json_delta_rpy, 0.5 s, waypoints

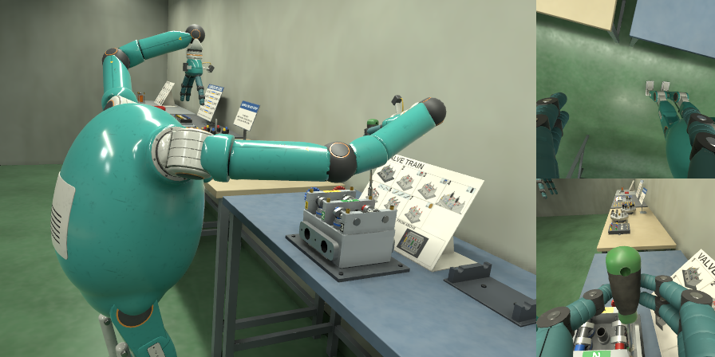R 602 -243 1221, 17 90 -41, 98 -18 1, 25, tips 0 -21 145, 12 21 146, -12 21 145. L 337 430 1255, 0 0 -100, 0 -100 0, 126, tips 0 75 145, 12 -74 147, -12 -74 147. Base. Camera -417 -1158 1400, 56 79 -24, 82 -56 7

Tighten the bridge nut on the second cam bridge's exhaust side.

{"right": {"position": {"x": 4.2, "y": -4.2, "z": 0.4}, "rotation": {"roll": -0.1, "pitch": 0.0, "yaw": -14.9}, "grip": 0.08, "thumb": {"thumb_x": 0.0, "thumb_y": 28.8, "thumb_z": -14.6}, "index": {"index_x": 0.0, "index_y": -22.7, "index_z": -8.9}, "middle": {"middle_x": 0.0, "middle_y": -22.2, "middle_z": -9.0}}, "left": {"position": {"x": 0.3, "y": -0.3, "z": 0.1}}, "base": {"forward": 0.1, "left": 0.0, "turn_left": 0.0}}
